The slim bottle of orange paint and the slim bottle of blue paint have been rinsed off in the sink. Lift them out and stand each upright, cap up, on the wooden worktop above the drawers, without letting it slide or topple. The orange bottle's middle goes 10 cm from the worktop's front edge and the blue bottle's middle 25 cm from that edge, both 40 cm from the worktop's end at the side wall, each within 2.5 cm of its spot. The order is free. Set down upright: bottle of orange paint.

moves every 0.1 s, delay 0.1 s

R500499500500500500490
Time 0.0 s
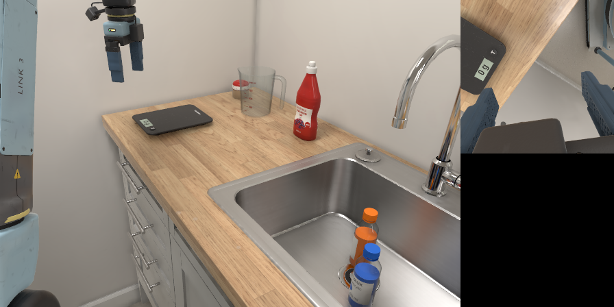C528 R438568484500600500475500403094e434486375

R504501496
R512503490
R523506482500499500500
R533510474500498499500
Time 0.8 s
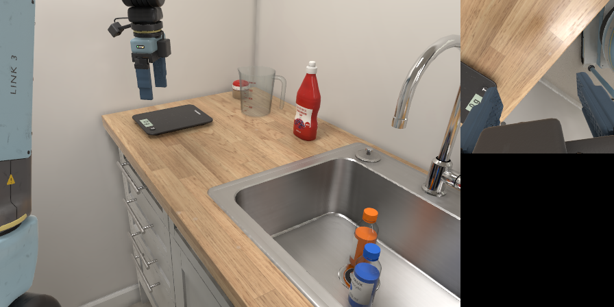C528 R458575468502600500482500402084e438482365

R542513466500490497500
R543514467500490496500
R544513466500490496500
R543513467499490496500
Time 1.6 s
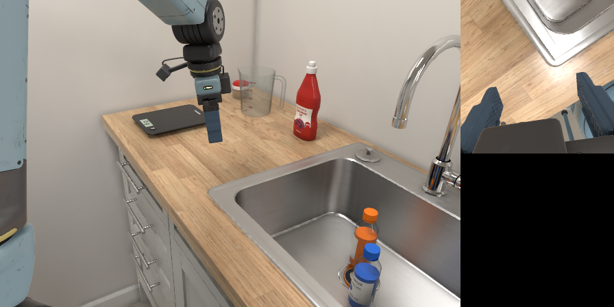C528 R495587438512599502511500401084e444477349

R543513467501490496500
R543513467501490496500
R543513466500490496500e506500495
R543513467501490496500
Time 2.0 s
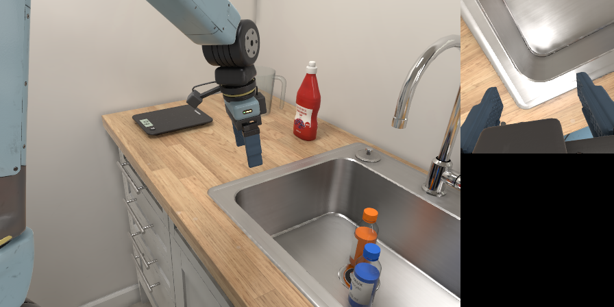C528 R514593424517598505526500403084e448477345

R542513468501491496500
R543513467501491496500
R543514468501490496500
R543514467501490497500
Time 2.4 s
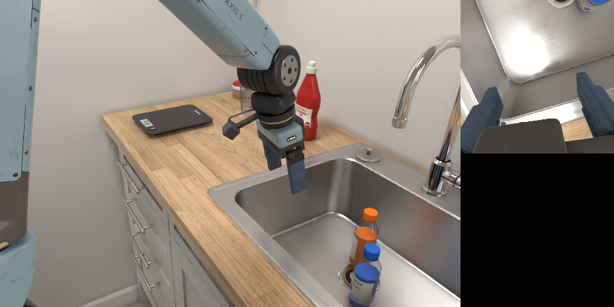C528 R532599410522597509539500408084e452477344

R542516468501491497500
R542517469502492497500
R541519471501494498500
R541522472501496498500
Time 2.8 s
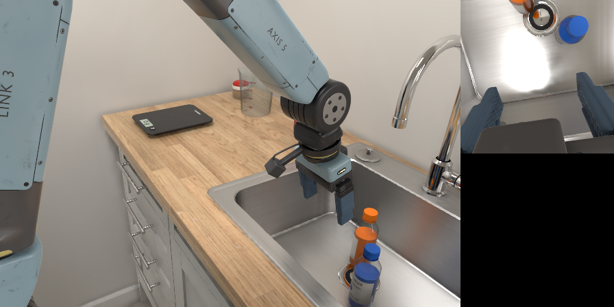C528 R551607396524596514551500414084e462479343

R535525478
R529525484500499499500
R519522492
R512518496
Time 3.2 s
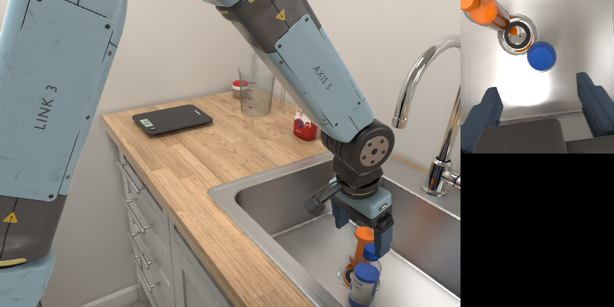C528 R565618388524596516553500415084e476484344

R505510500
hold
hold
hold
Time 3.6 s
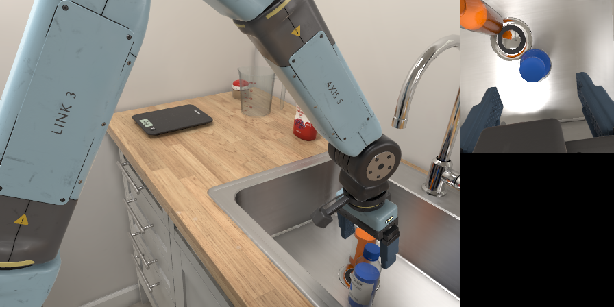C528 R567622388525596515553500415084e482486345

hold
hold
hold
R499498500
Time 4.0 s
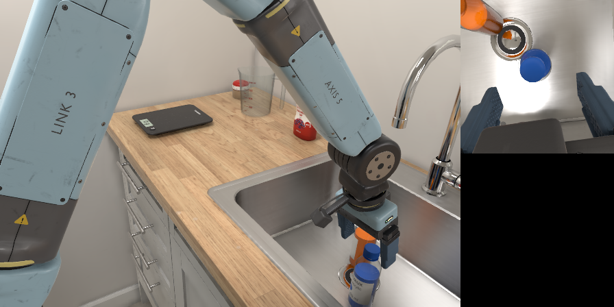C528 R567622388525596515553500415084e481486345

hold
hold
R500500500
R502506502
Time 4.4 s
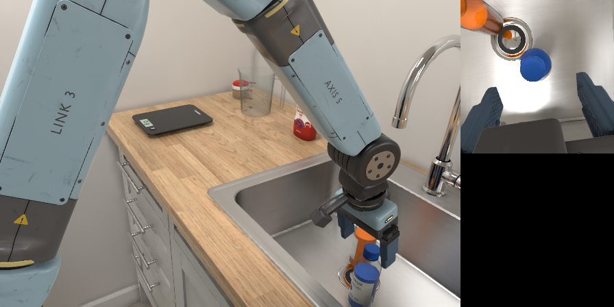C528 R567622388525596515553500415084e481486345

R504515504
R506525506
R508531507e524517515
R509532507e524518515
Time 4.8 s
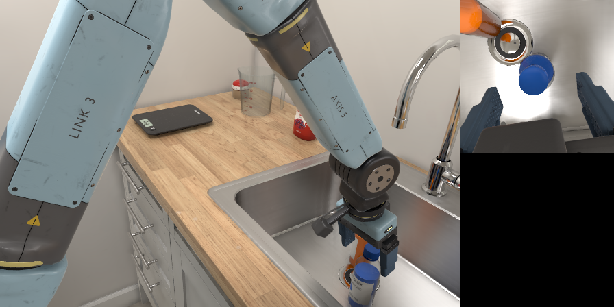C528 R569630389525596515553500415084e486489348

R507528506500500500490e522516511
R505520503e517512507
R503513502500500499460e511508505
R501506501500500499464e505504502
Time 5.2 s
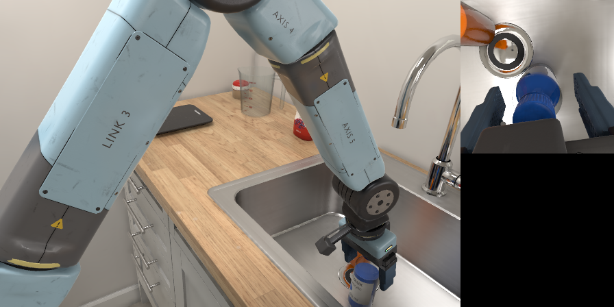C528 R572641391524596515553500415074e496496353

R500502501e503502501
Re501501500
hold
hold
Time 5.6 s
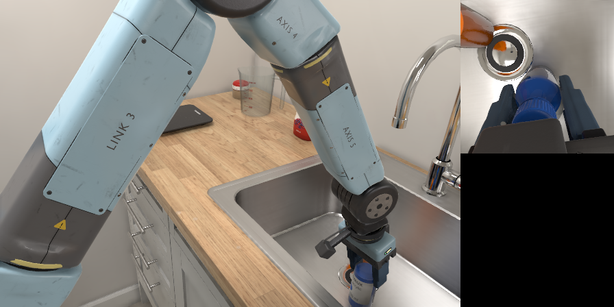C528 R572643392525596515553500415048e497497354

hold
R499489501
R497478503501500500500
R493465509501499500500
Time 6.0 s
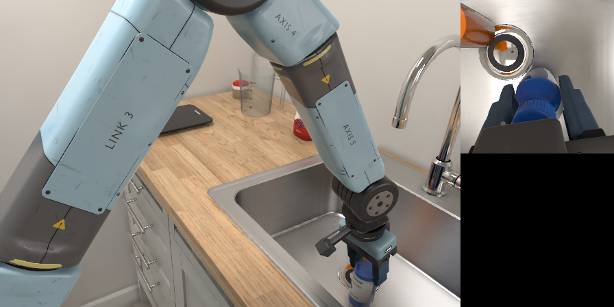C528 R572640392525596516553500415048e496497353

R488458515
R482455523500498500500e464482504
R479457527500497500500
R477460531500495500500
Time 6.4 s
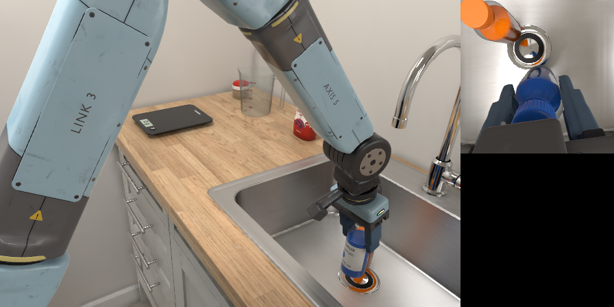C528 R566624399524596517555501417048e484490352

R475462531500493500500
R474464533500492500500
R474465535500493500500
R473468536500493500500
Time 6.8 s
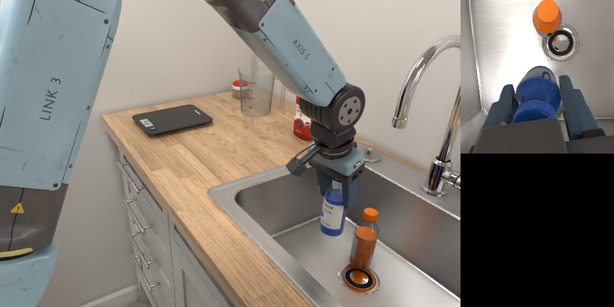C528 R556608413523596519563500423048e472484352

R472469536500492500500
R472469537500492500500
R472469538500492500500
R472472538500492500500
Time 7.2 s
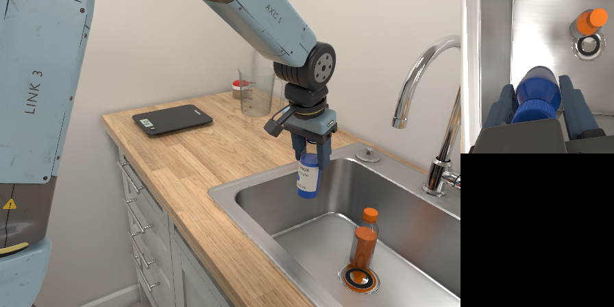C528 R544595429520596521571500430048e464482351

R471475539500492500500
R470479541501493500500
R470483543501493500500
R469489544500492500500
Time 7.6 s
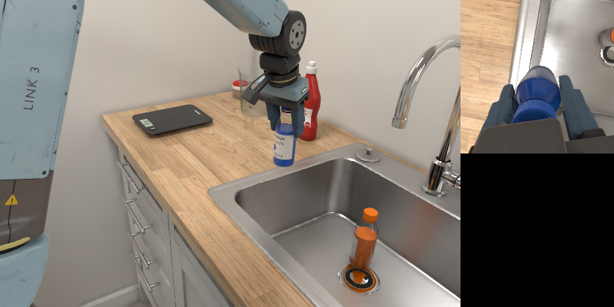C528 R532586446518596523579500438048e460481353

R469493544500492500500
R468496544500492500500
R469497544500493500500
R468501545500493500500e497510526
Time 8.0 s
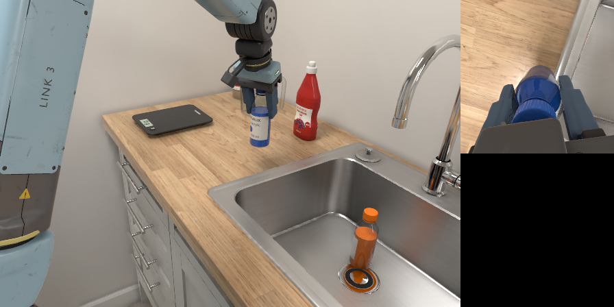C528 R519584465515596525585500448048e459483361

R469504544501494500500e496511527
R469507542501495500500
R471511539
R476516533500498500500
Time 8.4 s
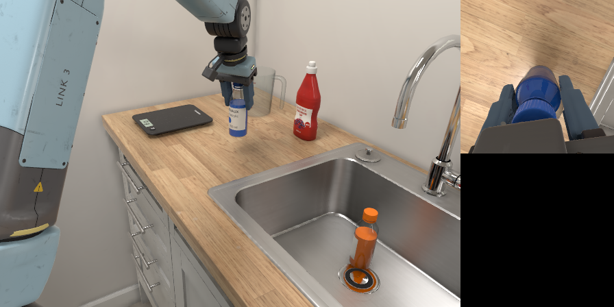C528 R506587483513596526589500455048e458488372

R483518524
R491517513
R495513506
R498507502
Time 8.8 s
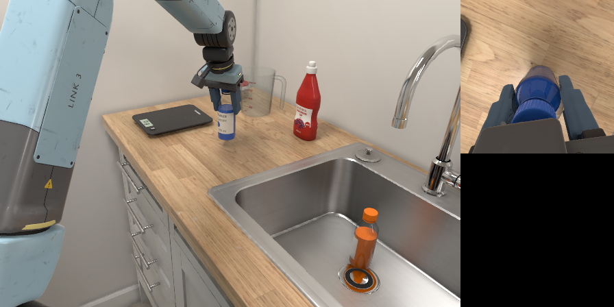C528 R500595492513596526590500456048e458493381

hold
hold
hold
hold
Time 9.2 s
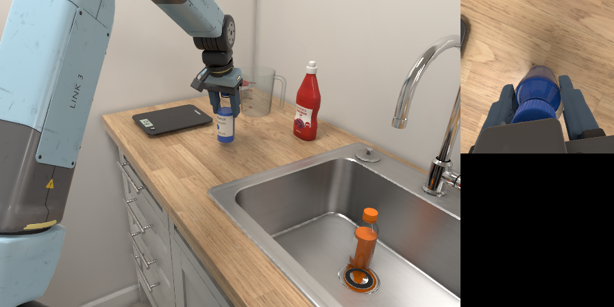C528 R499596493513596526590500456048e458494382

R500500500
R500502500
R500504499
R500504499
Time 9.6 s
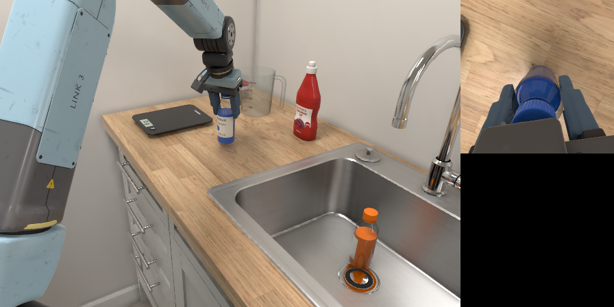C528 R500597493513596526590500456048e458494382

R500504500
R499504500
R499504500
R500504500
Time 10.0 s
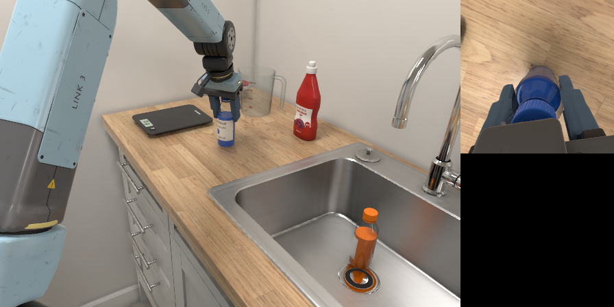C528 R500599493513596526590500456048e459494383

R500504500
R500498500
hold
hold
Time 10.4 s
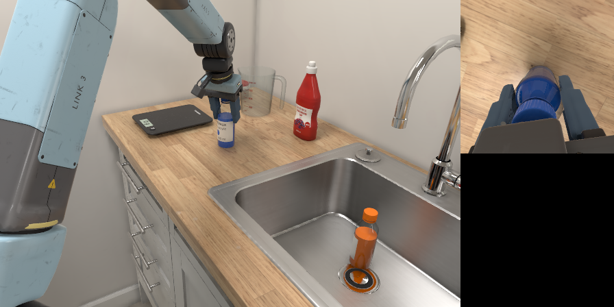C528 R500600493513596526590500456048e459495383

hold
hold
hold
R499499500500500500536
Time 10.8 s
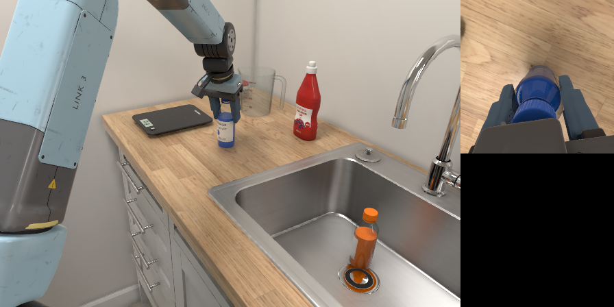C528 R500600493513596526590500456048e459495384

hold
hold
R500499499
hold
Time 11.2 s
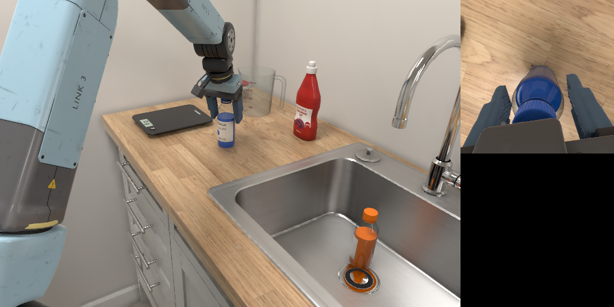C528 R500600493513596526590500456068e459495384

hold
hold
hold
hold
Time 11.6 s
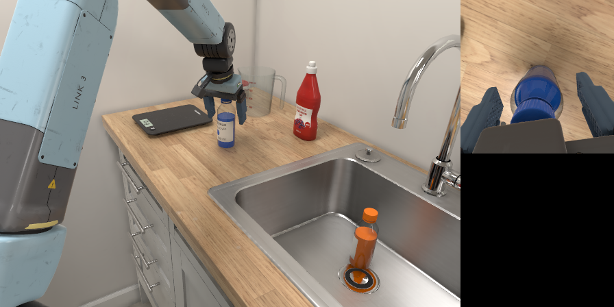C528 R500600493513596526590500456084e459495383

hold
R499490498
R497480494
R496466489
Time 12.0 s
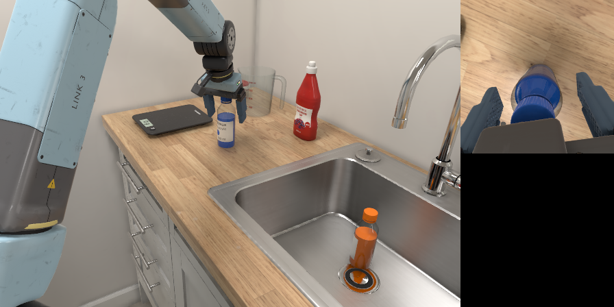C528 R499598492513596526590500456084e459494383

R497459485
R503459477500501499500
R510467470501502499500
R519480463502503499500
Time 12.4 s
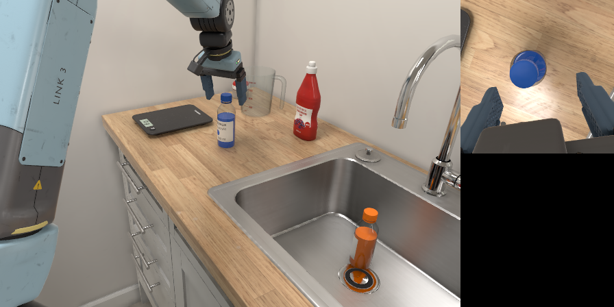C528 R500582484514595526589500455084e455488373

R527494459503504499500
R530505458503506498500
R532510459504507498500
R532513461504507497500
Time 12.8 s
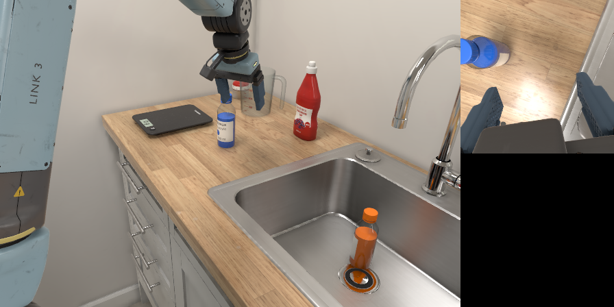C528 R511581467518594530586500449084e454482360

R533515461504507497500
R532516462504507497500
R533517462504507497500
R532518463504507497500
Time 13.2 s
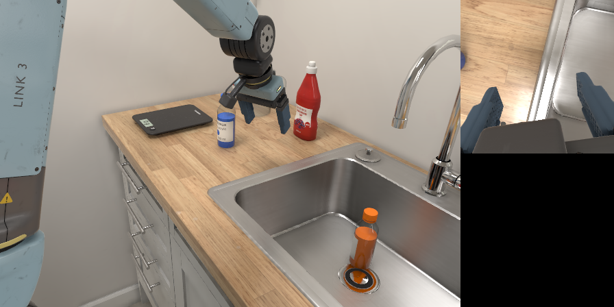C528 R525588450525591534580500440084e455480352

R533519464504507496500
R535521465504507496500
R535521466503507497500
R536522467503507497500
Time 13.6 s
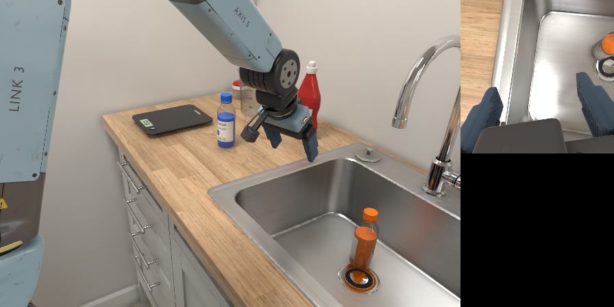C528 R540597435533587536574500432084e458479348

R535521468504507496500
R535523468503507496500
R535524469503506496500
R535526473502505497500
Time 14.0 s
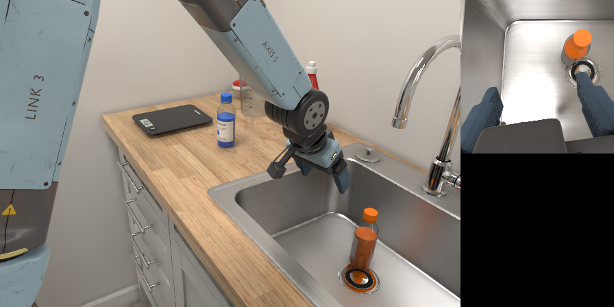C528 R555607421541584536567500425084e467481347

R534527477501503498500
R528527487501502499500
R522524493
R514519500
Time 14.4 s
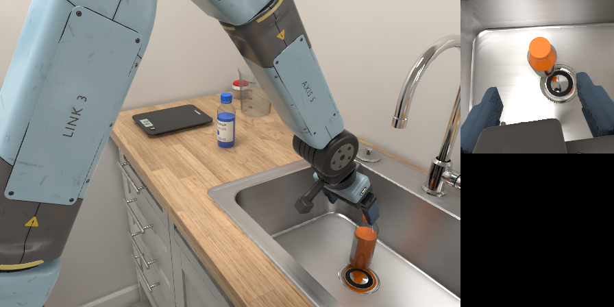C528 R568619413544582536563500422084e482487346

R510513502
R505506503
R501501501
hold
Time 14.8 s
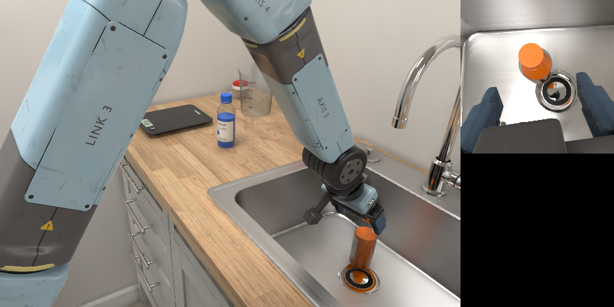C528 R572624413544582536563500422084e489491347

hold
R502505503
R507513507
R512522511
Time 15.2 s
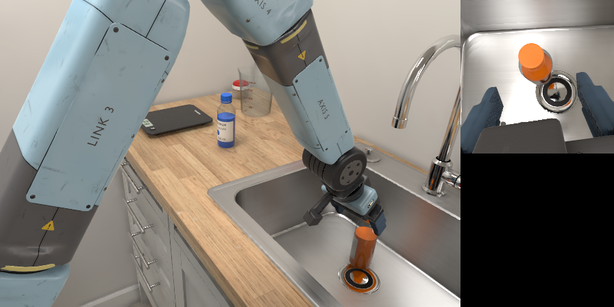C528 R573626414544582536563500423084e490491348

R515526513
R514527514
R512523512500499500490
R509517508
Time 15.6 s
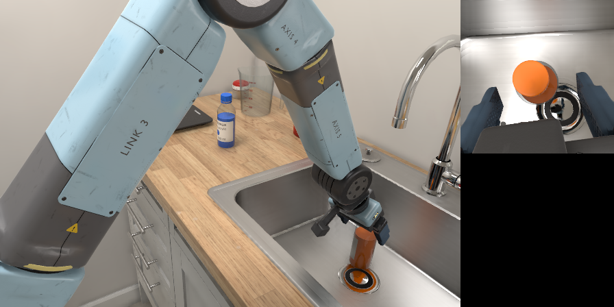C528 R579637420544582536563500423084e499499355

R507511505
hold
R501500501
hold
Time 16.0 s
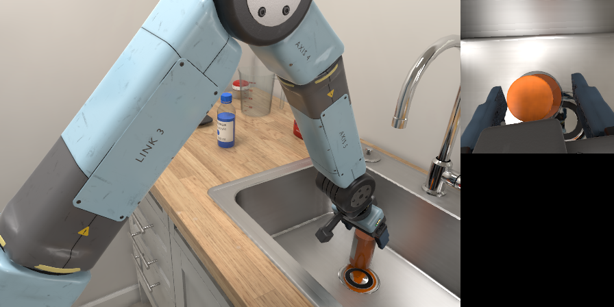C528 R581642421544582537564500423074e504504357

R500499500500500500468
hold
R499499501
hold
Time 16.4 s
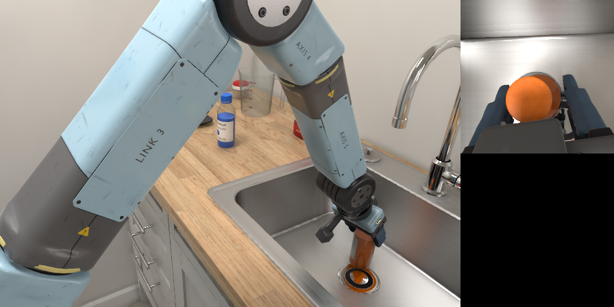C528 R581642421544582537564500423052e504504357

hold
R500499500
hold
hold
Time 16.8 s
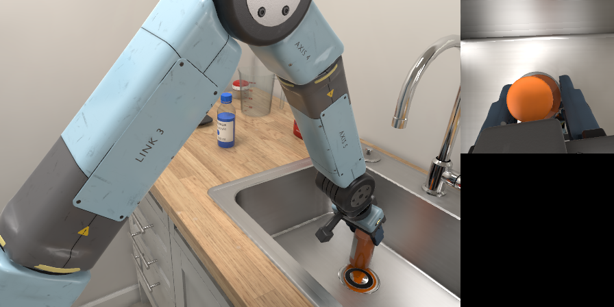C528 R581642422544582537564500423048e504504358

R499490500
R497478501
R490464503500500499500
R483456504
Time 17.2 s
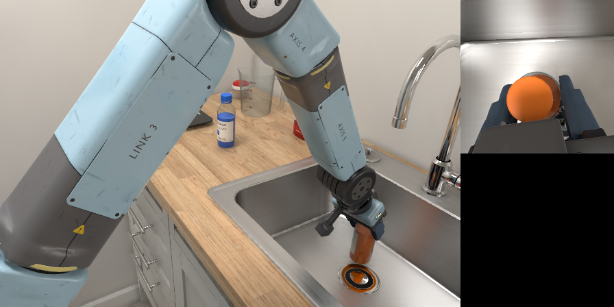C528 R580636422544582537564500423048e502502357

R475452506500498499500
R470454508500496500500
R466457510500495500500
R463459511500494500500
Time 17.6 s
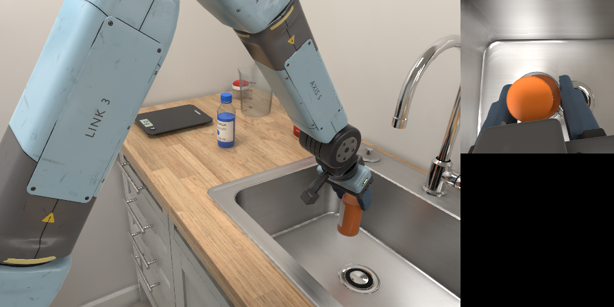C528 R570617425543582538567500425048e486491353

R461461512500493500500
R460463512500492500500
R459465513500492500500e466485486
R458466515500492500500
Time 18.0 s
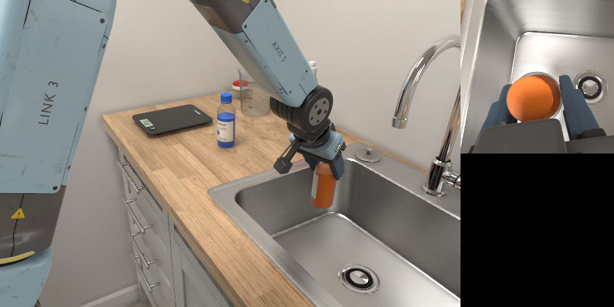C528 R553602430539582542574500433048e471482346

R456468516500492500500
R456471517500492500500
R454475520500492500500
R453480523500492500500
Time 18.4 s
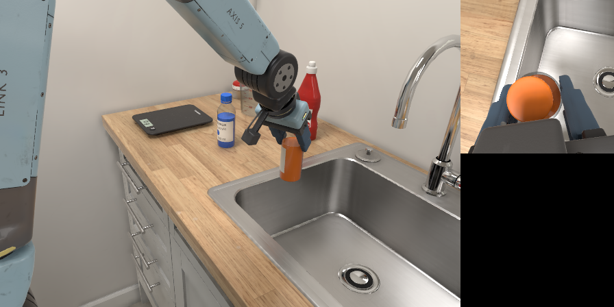C528 R534589437534582546581500442048e457477341

R452485525500492500500
R452490525500492500500
R451494526500492500500
R451497527500492500500
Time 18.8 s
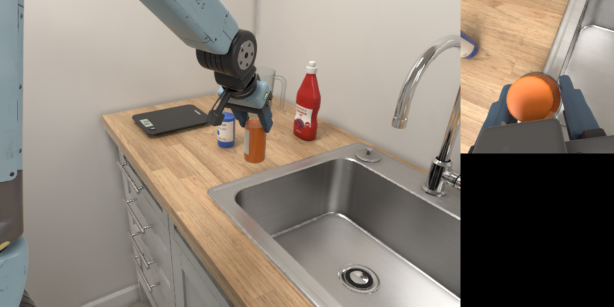C528 R514584447528582550588499452048e449476339

R451499527500492500500
R452501527501493500500
R452503527501493500500
R452506527500494501500
